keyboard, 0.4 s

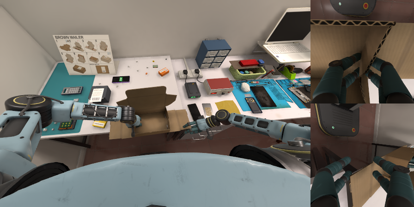R 217 674 188, -67 74 -10, -73 -67 -10, 48, tips 18 -32 131, 19 32 131, -19 32 131, -19 -32 131. L -132 664 225, -2 99 15, -99 0 -14, 0, tips 18 5 131, 19 -8 131, -19 -5 130, -19 9 131. Base. Camera 1485, 0 87 50, 100 0 0

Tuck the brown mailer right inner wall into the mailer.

R> a27 r79 s3 k4 q1 l1
